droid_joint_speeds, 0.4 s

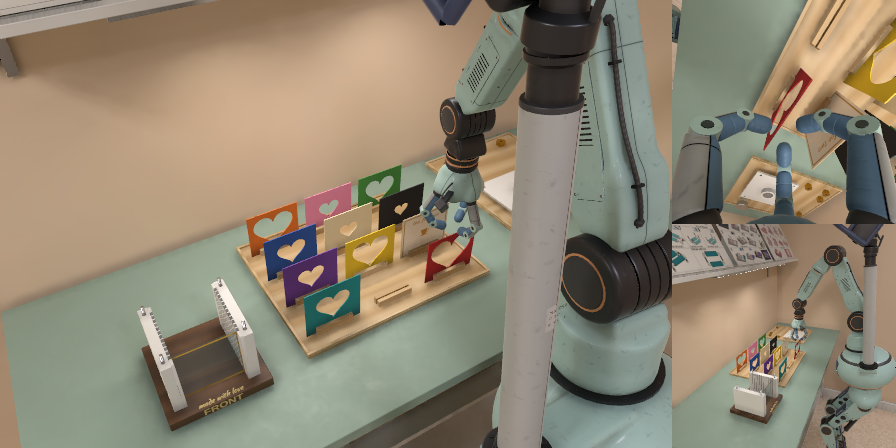R joints 7 14 130 2 28 -9, 342 -44 135, 0 0 -100, 100 0 0, 30, tips 0 -23 133, 20 12 133, -20 12 132. Torso joints 273. Base. Camera -340 584 876, 69 -37 -62, -49 -87 -4

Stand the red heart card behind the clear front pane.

[-0.01, 0.16, 0.00, 0.01, -0.16, -0.01, 0.86, 0.000, 0.002, -0.001, -0.003, -0.001, -0.004, 0.005, -0.003, -0.003, 0.000, 0.000, 0.000, 0.000]
